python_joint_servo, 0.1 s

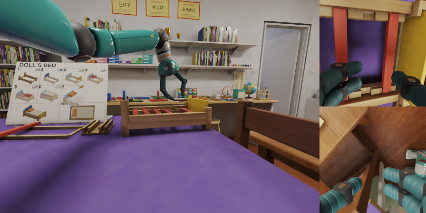R joints 135 105 -85 133 111 -91 -122, 375 -293 970, 9 0 -100, -100 0 -9, 25, tips 0 -22 145, 12 21 146, -12 21 147. L joints 99 65 -46 63 -93 89 -24, 682 319 913, 23 -21 -95, 69 -65 31, 36, tips 0 32 146, 12 -21 146, -12 -21 147. Torso joints 367. Base. Head 34 9. Camera 170 52 949, 82 56 -15, 56 -83 0
right.servo_j([2.360, 1.824, -1.477, 2.328, 1.943, -1.588, -2.133])
right.gripper.move(0.025)
right.move_thumb(0.000, -0.022, 0.145)
right.move_index(0.012, 0.021, 0.146)
right.move_middle(-0.012, 0.021, 0.147)
left.servo_j([1.722, 1.131, -0.808, 1.101, -1.626, 1.552, -0.412])
left.gripper.move(0.036)
left.move_thumb(0.000, 0.032, 0.146)
left.move_index(0.012, -0.021, 0.146)
left.move_middle(-0.012, -0.021, 0.147)
torso.move(0.367)
base.move(0.000, 0.000, 0.000)
head.move(0.598, 0.149)

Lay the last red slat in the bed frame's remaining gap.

right.move_index(0.012, 0.020, 0.146)
left.servo_j([1.744, 1.194, -0.803, 1.139, -1.597, 1.641, -0.418])
left.gripper.move(0.030)
left.move_thumb(0.000, 0.030, 0.145)
left.move_index(0.012, -0.019, 0.145)
left.move_middle(-0.012, -0.019, 0.146)
